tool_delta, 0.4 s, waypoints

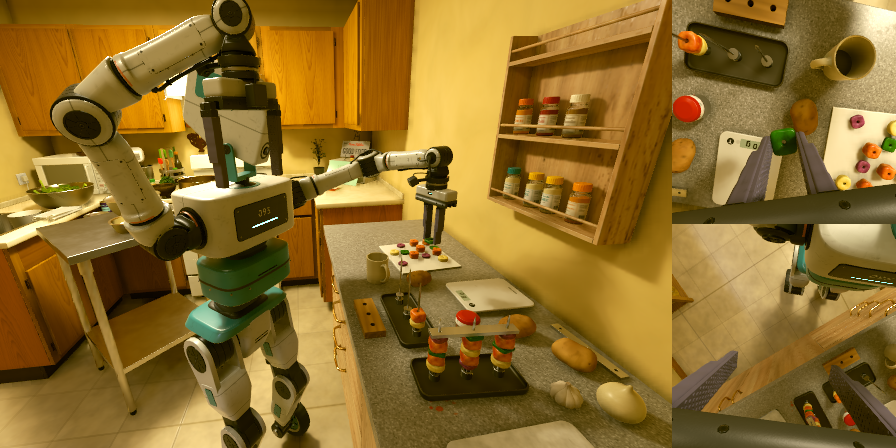R -165 103 587, 0 100 0, 54 0 84, 128. L 302 377 910, 1 100 0, -45 0 89, 34. Base. Camera 1487, -1 33 94, 100 2 0

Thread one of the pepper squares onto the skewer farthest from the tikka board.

R500500500 L579433497500501517498 B500500500
